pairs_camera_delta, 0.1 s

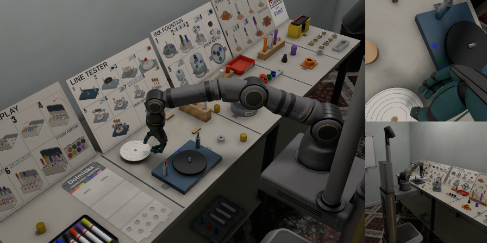R -118 85 1536, -60 47 65, 73 66 19, 24, tips 13 21 105, 20 57 105, 5 58 105. Base. Camera 1920, -1 -78 -62

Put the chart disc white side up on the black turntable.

position x=-1 y=+3 z=+3 rotation rx=+0.2 ry=-0.5 rz=+0.1 grip=-1 index index_x=+0 index_y=+0 index_z=+0 middle middle_x=+0 middle_y=+0 middle_z=+0
